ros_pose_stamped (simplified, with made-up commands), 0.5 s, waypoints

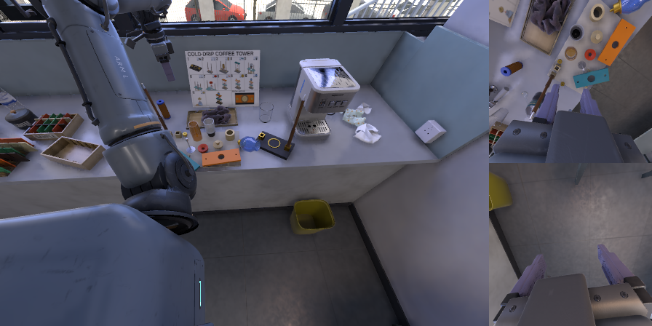R 530 -256 947, 0 0 -100, 0 -100 0, 94. L -26 807 1369, 1 0 -100, 28 -96 0, 40. Base. Head 81 55. Camera 172 71 1717, 9 57 -82, 99 -16 0
right_pose: {position: {x: 0.5300, y: -0.2556, z: 0.9469}, orientation: {x: -1.000, y: 0.000, z: 0.000, w: 0.001}}
right_gripper: {position: 0.0940}
left_pose: {position: {x: -0.0258, y: 0.8068, z: 1.3693}, orientation: {x: 0.990, y: 0.139, z: 0.005, w: 0.001}}
left_gripper: {position: 0.0401}
base: {forward: 0.0000, left: 0.0000, turn_left: 0.000}
head: {pan: 1.409, tilt: 0.959}

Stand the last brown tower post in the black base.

left_pose: {position: {x: -0.1706, y: 0.8550, z: 1.3446}, orientation: {x: 0.997, y: 0.075, z: 0.001, w: 0.000}}
base: {forward: -0.0001, left: 0.0000, turn_left: 0.000}
head: {pan: 1.407, tilt: 0.959}
